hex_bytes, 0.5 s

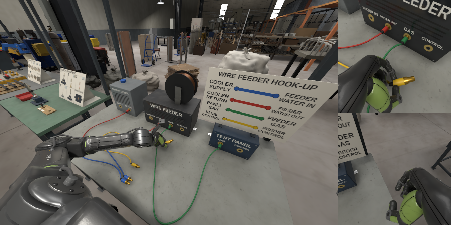R 454 349 110, -28 87 41, 94 16 29, 12, tips 17 27 106, 17 67 108, 6 43 74, -10 40 66, -21 39 60. L -16 529 397, 63 78 0, 36 -29 -89, 3, tips 18 -33 107, 21 -58 108, 7 -45 63, -10 -42 56, -22 -42 51. Base. Camera 599, 0 61 79, 100 0 0

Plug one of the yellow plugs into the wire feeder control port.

800806802800800800DF0800800800800800800800800800800800800800800800A077189AD85092E384FFF7FA81F8137FD7E6813800800800800800800800800800800800800
